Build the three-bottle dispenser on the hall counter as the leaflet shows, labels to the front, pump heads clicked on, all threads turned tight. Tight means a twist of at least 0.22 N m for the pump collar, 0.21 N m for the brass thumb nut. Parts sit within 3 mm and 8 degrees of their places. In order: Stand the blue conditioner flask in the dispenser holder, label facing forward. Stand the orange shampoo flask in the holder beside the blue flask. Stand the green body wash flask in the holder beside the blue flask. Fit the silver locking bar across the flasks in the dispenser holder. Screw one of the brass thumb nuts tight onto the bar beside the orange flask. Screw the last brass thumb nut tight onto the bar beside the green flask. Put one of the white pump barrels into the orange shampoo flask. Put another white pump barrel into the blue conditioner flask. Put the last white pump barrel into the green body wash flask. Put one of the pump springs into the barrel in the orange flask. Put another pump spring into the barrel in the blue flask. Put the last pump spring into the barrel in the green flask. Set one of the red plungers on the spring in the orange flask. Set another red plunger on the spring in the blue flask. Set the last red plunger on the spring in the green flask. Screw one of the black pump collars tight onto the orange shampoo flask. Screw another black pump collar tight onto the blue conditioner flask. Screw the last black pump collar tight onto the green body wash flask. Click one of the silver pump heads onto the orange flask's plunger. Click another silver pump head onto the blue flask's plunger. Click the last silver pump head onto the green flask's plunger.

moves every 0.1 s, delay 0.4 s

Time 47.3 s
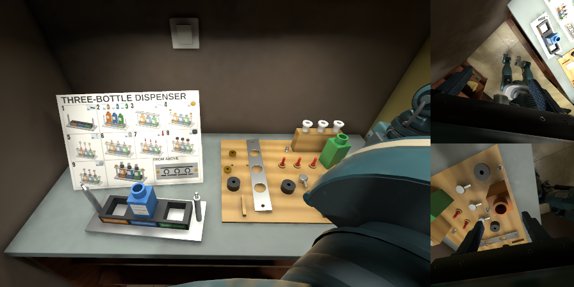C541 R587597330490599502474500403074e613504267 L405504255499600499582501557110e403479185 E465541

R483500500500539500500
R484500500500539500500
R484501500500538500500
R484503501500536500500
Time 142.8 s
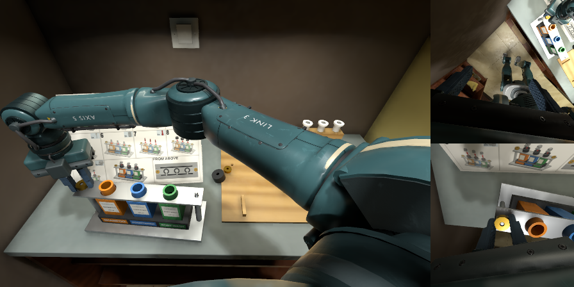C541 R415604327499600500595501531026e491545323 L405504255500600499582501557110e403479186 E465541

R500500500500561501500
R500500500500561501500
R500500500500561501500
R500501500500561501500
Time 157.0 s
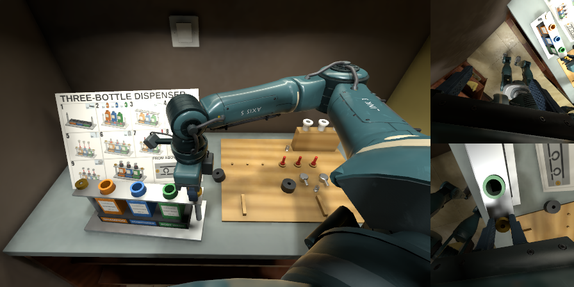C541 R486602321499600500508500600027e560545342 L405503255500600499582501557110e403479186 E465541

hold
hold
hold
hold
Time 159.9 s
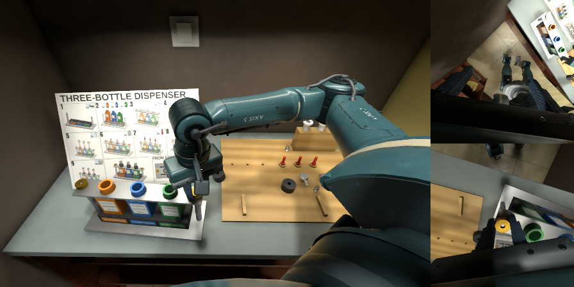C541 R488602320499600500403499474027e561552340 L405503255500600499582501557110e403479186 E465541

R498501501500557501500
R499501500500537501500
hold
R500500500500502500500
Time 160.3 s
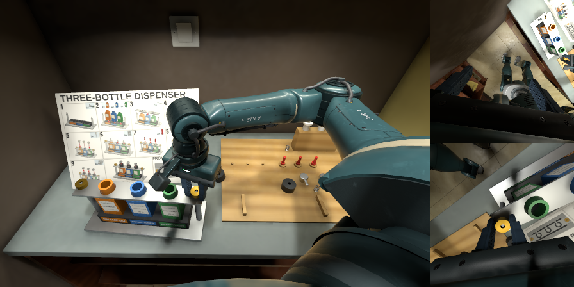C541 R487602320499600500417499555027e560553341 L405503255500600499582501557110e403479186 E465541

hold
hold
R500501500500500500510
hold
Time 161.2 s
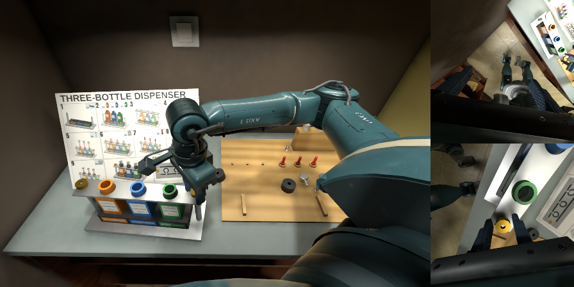C541 R487603320499600500439499579037e560554340 L405503255500600499582501557110e403479186 E465541

R502500502500441499500
R502500502500439499500
R501500501500438500500
R501500500500438500500
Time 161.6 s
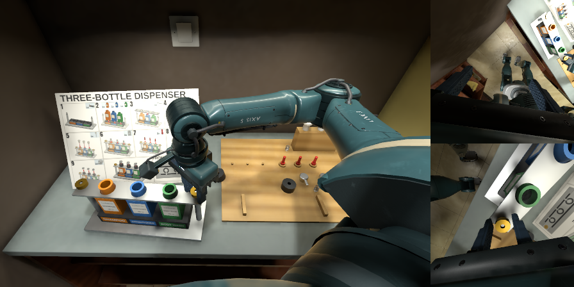C541 R487602320499600500423499564037e560553341 L405503255500600500582501557110e403479186 E465541

R501500500500438499500e501493501
R500500500500439499500
R499500501500440500500
R500501500500439500500
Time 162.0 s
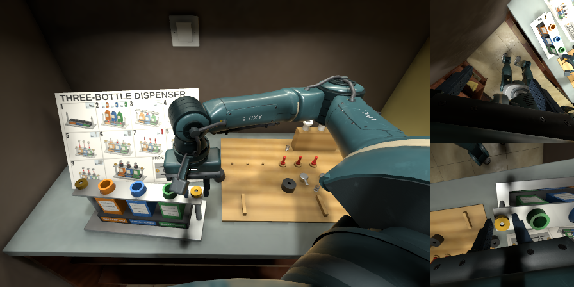C541 R487602321499600500404499472037e561551341 L405503255500600499582501557110e403479186 E465541

R500500500500439500500
R500500500500439499500
R500500500500438499500
R500500500500438500500
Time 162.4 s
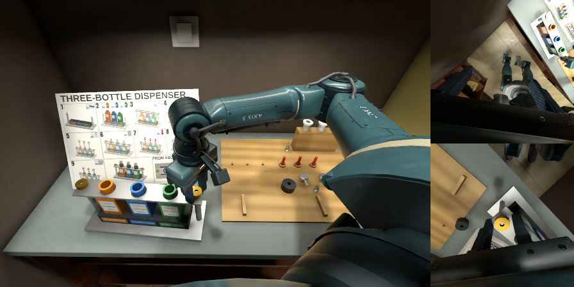C541 R488603321499600500460500409037e561550341 L405503255500600499582501557110e403479186 E465541

R500499500500438500500e502493501
R500500500500439500500
R500500500500439500500
R500500500500439499500
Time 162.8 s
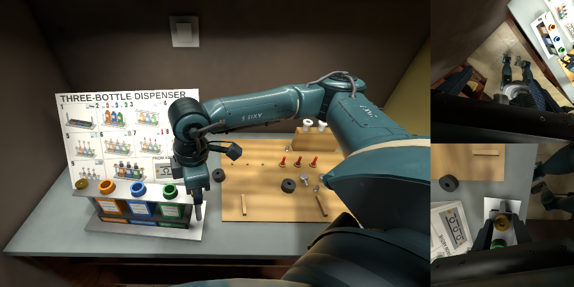C541 R488603321500600500534500406037e561550341 L405503255500600499582501557110e403479186 E465541

R500500500500439499500
R500500500500439500500
R500500500500440500500
R500500500500438500500
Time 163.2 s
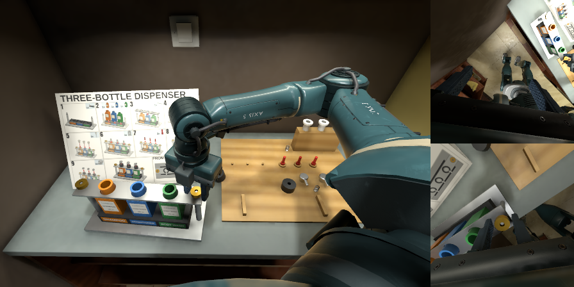C541 R488603321499600500597501476037e561547341 L405503255500600499582501557110e403479186 E465541

R500500500500439499500e499495501
R500500500500443499485
R500500500500462500500
hold
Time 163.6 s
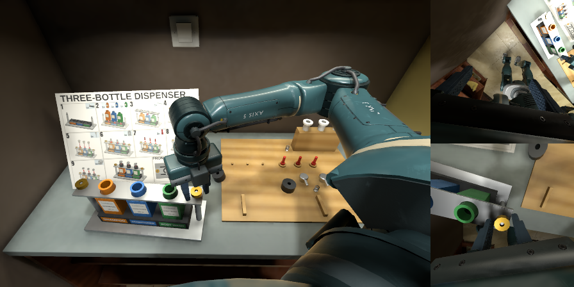C541 R487603321499600500587501550037e561547341 L405503255500600499582501557110e403479186 E465541

R500500500500497500500
R500500500500504500500
R500500500500524500495
R500500500500547500500
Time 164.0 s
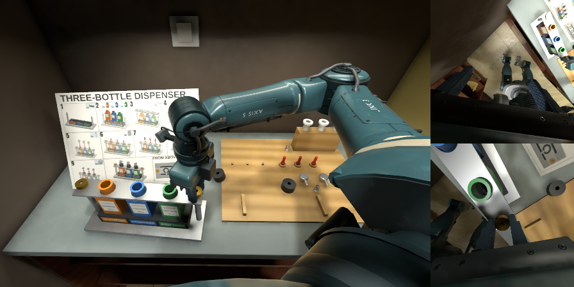C541 R488603321499600500538501592027e561546341 L405503255500600500582501557110e403479186 E465541

R500500500500559500500
R500500500500560500500e500500500
R500500500500560501500
R500500500500562501500
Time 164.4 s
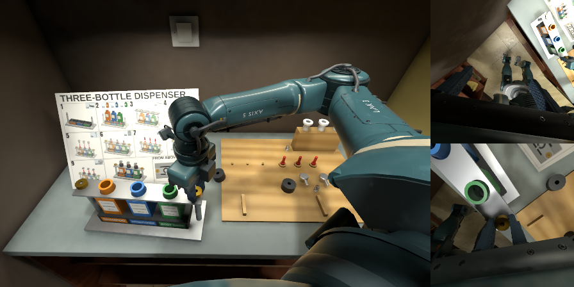C541 R488603321499600500566501575027e561547341 L405503255500600499582501557110e403479186 E465541

R500500500500562500500
R500500500500561500500
R500500500500561501500e501499500
R500500500500561501500
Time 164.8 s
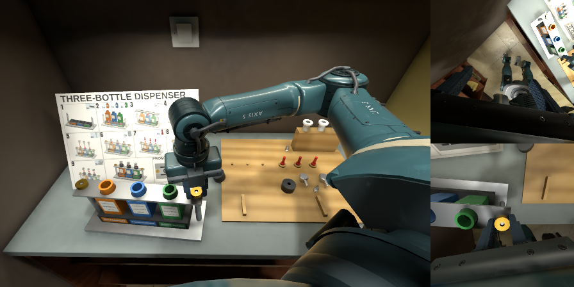C541 R487603321499600500600501498027e561548341 L405503255500600499582501557110e403479186 E465541

R500500500500561500500
R500500500500561500500
R500500500500561501500
R500500500500560501500
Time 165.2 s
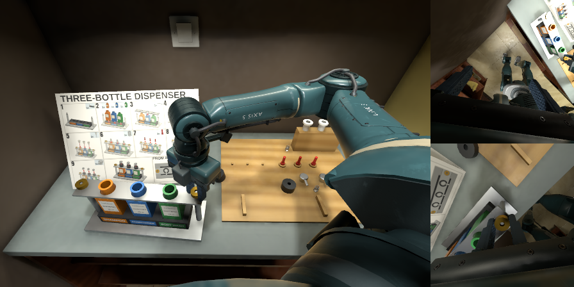C541 R487603321499600500571500429027e561548341 L405503255500600500582501557110e403479186 E465541

R501500500500561500500
R501500500500562500500e500500500
R500500500500562500500
R500500500500562500500
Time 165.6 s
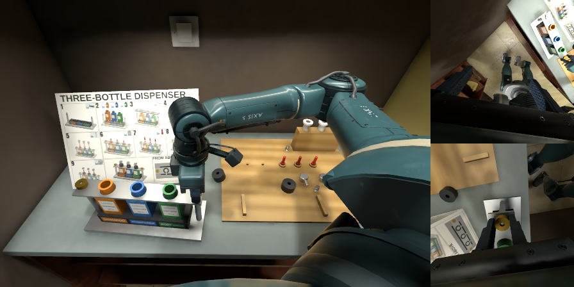C541 R487603321499600500481500402027e561550341 L405503255500600499582501557110e403479186 E465541

R500500500500561500500
R500500500500561500500
R500500500500560501500
R500500500500561501500e500502499
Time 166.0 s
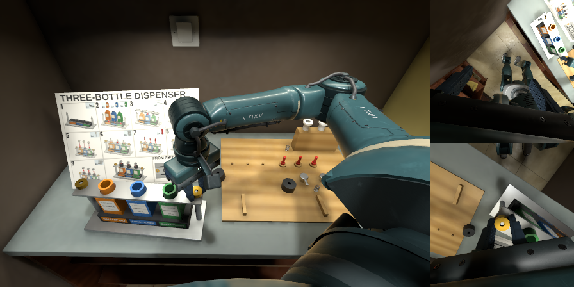C541 R487603321499600500413499451027e561551341 L405503255500600499582501557110e403479186 E465541

R500500500500561501500
R500500500500558500500
R500500500500537500500
R500500500500514500500
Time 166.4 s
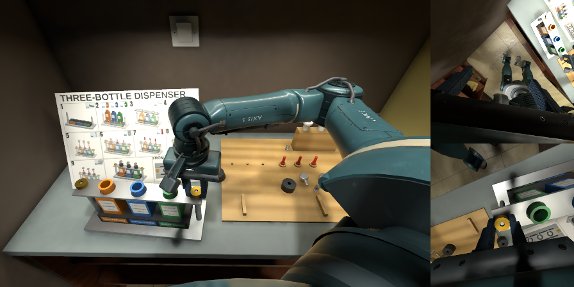C541 R487603321499600500406499535027e561553340 L405503255500600499582501557110e403479186 E465541

hold
hold
R500500500500500500511
hold
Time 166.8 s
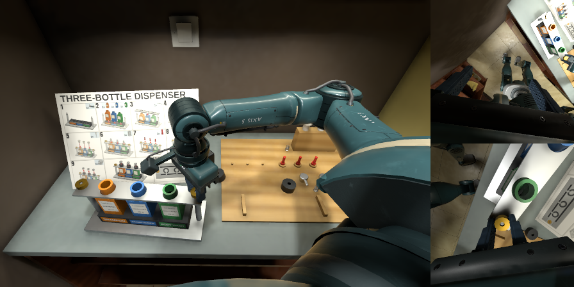C541 R487603321500600500439500579027e561554340 L405503255500600499582501557110e403479186 E465541

hold
hold
R500500500500496500500
R500500500500476500500
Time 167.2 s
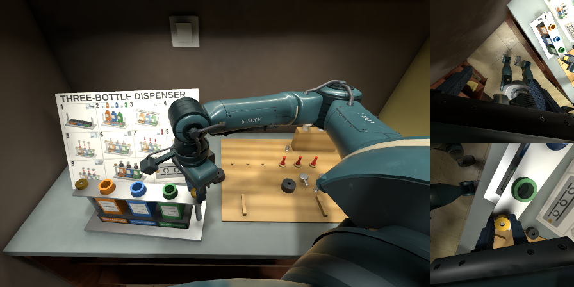C541 R487603321500600500439500579034e561554340 L405503255500600499582501557110e403479186 E465541

R500500500500454500500e501494501
R500500500500441500500
R500500500500439500500
R500500500500439499500
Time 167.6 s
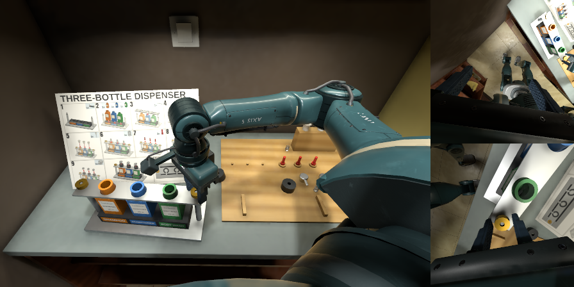C541 R487603321499600500429500571038e561554340 L405503255500600499582501557110e403479186 E465541

R500500500500438499500
R500500500500438500500
R500500500500439500500e502493501
R501500500500438500500
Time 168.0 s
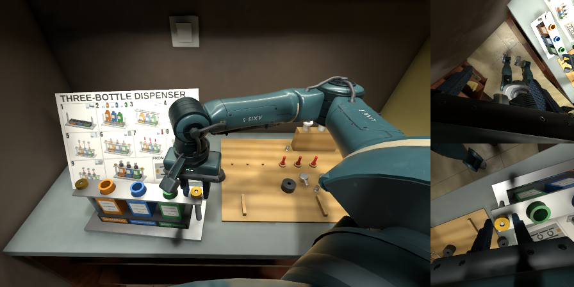C541 R487603321499600500400499505038e561552340 L405503255500600499582501557110e403479186 E465541

R500500500500439500500
R500500500500439500500
R500500500500438500500
R500500500500439499500
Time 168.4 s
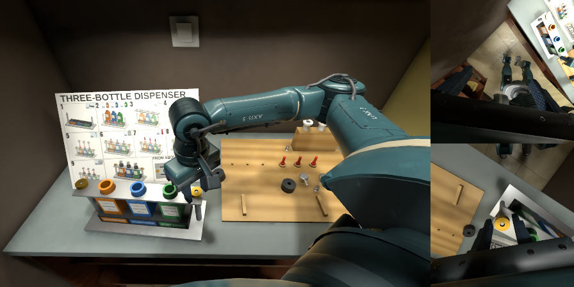C541 R487603321499600500441500419038e561550341 L405503255500600499582501557110e403479186 E465541

R500500500501439499500
R500500500500439500500e501494501
R500500500500438500500
R500500500500439500500
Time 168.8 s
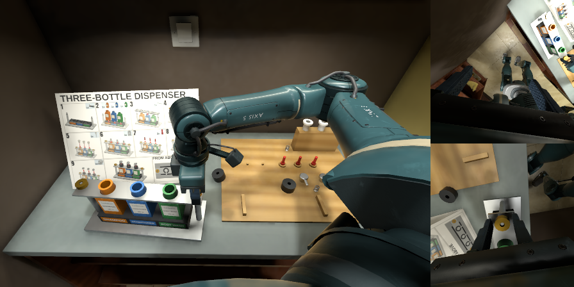C541 R488603321499600500514500401038e561550341 L405503255500600499582501557110e403479186 E465541

R500500500500440500500
R500500500500440499500
R500500500500438499500
R500500500500438500500
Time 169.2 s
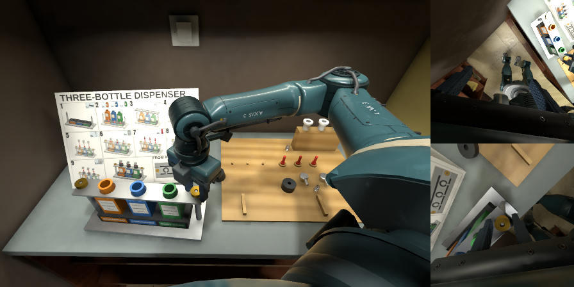C541 R488602321499600500585501447038e561547341 L405503255500600500582501557110e404479186 E465541

R500500500500438500500e500495500
R500500500500439500500
R500500500500444500484
R500500500500463500500
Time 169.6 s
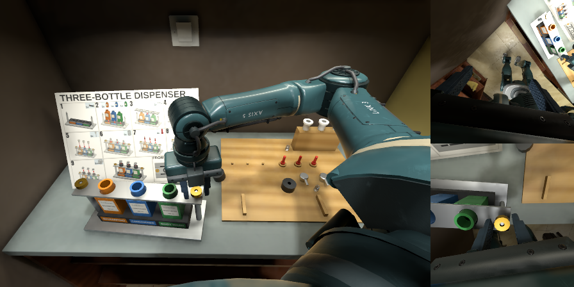C541 R488602321499600500595501530038e561547341 L405503255500600499582501557110e404479186 E465541

R500500500500484500500
hold
R500500500500504500500
R500500500500525500500
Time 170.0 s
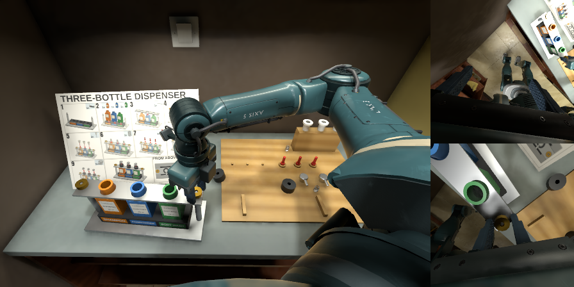C541 R488603321499600500543501590030e561546341 L405503255500600499582501557110e403479186 E465541

R500500500500547500500
R500500500500559500500e499501500
R500500500500561500500
R500500500500561500500
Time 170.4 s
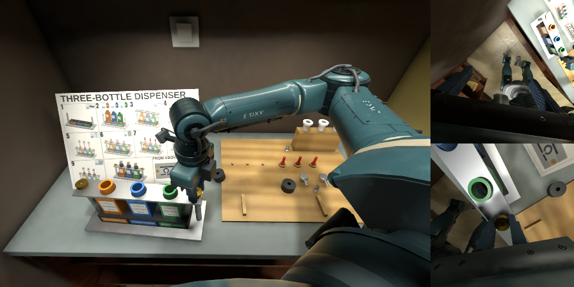C541 R488603321499600500542501591026e561546341 L405503255500600499582501557110e403479186 E465541

R500500500500562500500
R500500500500561500500e499501500
R500500500500562500500
R500500500500562501500
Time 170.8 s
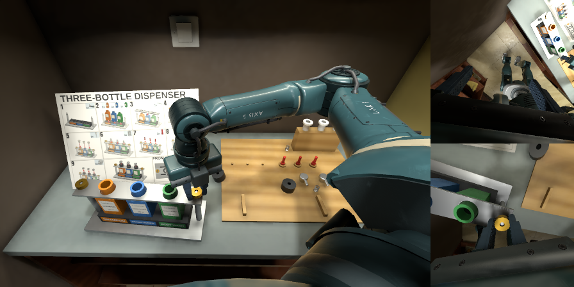C541 R487603321499600500598501520026e561547341 L405503255500600500582501557110e403479186 E465541

R500500500500561501500
R500500500500561501500e502500500
R500500500500561500500
R500500500500562500500
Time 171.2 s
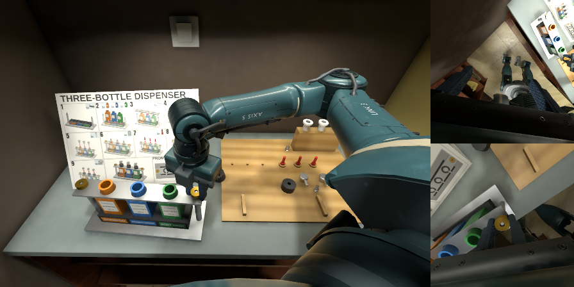C541 R487603321499600500578500437026e561549341 L405503255500600499582501557110e403479186 E465541

R500500500500561500500
R500500500500562501500
R501500500500562501500
R501500500500562500500e501500500
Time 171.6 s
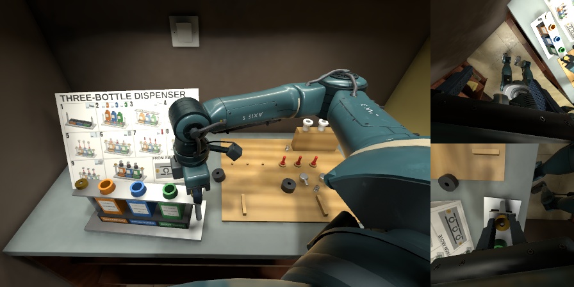C541 R487603321499600500503500400026e561549341 L405503255500600500582501557110e403479186 E465541

R501500500500561500500
R500500500500561500500
R500500500500561501500
R500500500500562501500
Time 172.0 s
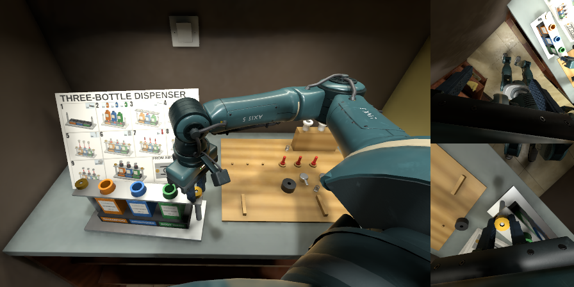C541 R487603321499600500432500427026e561551341 L405503255500600499582501557110e404479186 E465541

R500500500500561501500
R500500500500562501500e500503499
R500500500500558501500
R500500500500538501500
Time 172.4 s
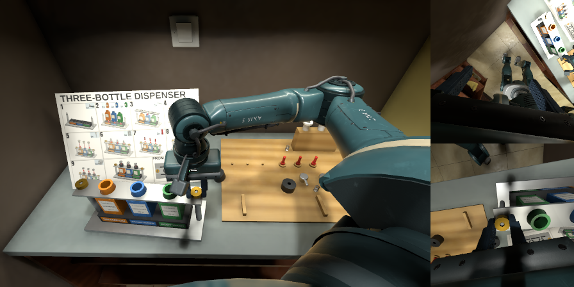C541 R487603321499600500400499505026e561552341 L405503255500600499582501557110e403479186 E465541

hold
hold
R500500500500500500500
R500500500500500500512
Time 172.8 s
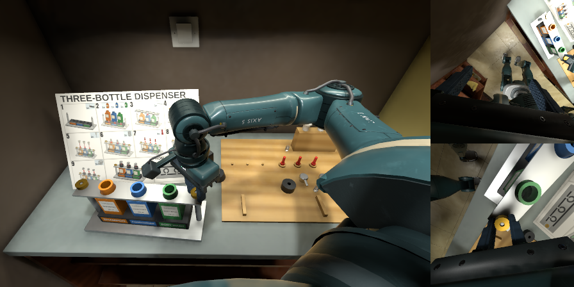C541 R487603321499600500438500579026e561554340 L405503255500600499582501557110e403479186 E465541

hold
hold
hold
R500500500500496500500
R500500500500476500500
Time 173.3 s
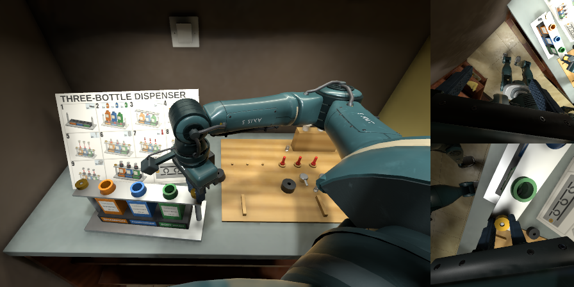C541 R487603321499600500440500580030e561554340 L405503255500600499582501557110e403479186 E465541

R500500500500455500500
R500500500500443500500e500494501
R500500500500440500500
R500500500500440499500
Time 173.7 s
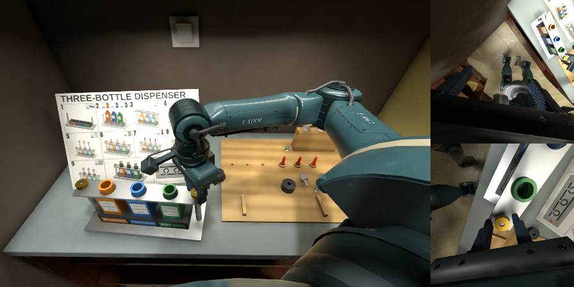C541 R487603321499600500436500577038e561554340 L405503255500600499582501557110e403479186 E465541

R500500500500440499500
R500500500500439500500
R500500500500440500500
R501500500500440500500e502493501
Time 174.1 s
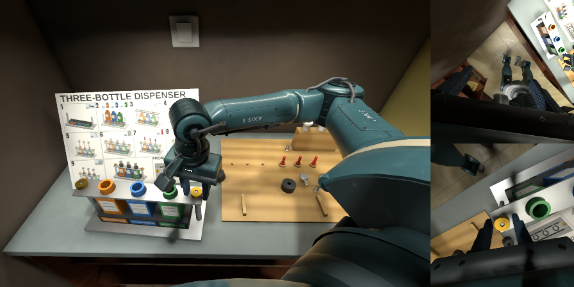C541 R487603321499600500400499508038e561552340 L405503255500600500582501557110e403479186 E465541

R500500500500440500500
R500500500500440500500
R500500500500440500500
R500500500500440500500
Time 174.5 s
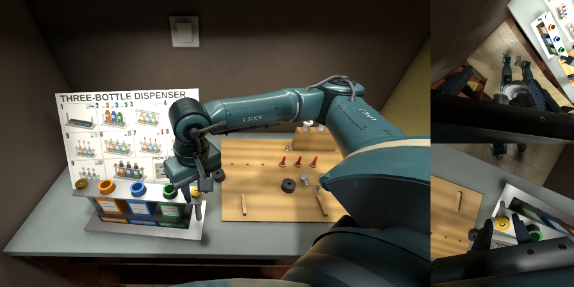C541 R487603321499600500422499437038e561552341 L405503255500600499582501557110e403479186 E465541

R500500500501440500500
R500500500501440500500
R500500500500440500500e498494500
R500500500500440499500
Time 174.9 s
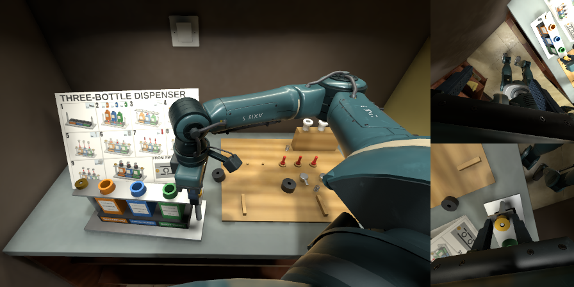C541 R488603321499600500507500400038e561549341 L405503255500600500582501557110e403479186 E465541

R500500500500440499500
R500500500500441500500
R500499500500440500500
R500500500500439500500
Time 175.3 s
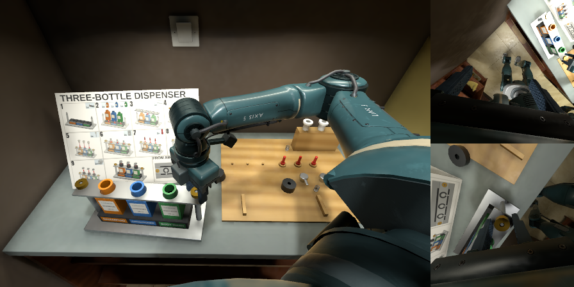C541 R488603321499600500573501432038e561548341 L405503255500600499582501557110e403479186 E465541

R500500500500444499482
R500500500500463499500
R500500500500486500500
hold
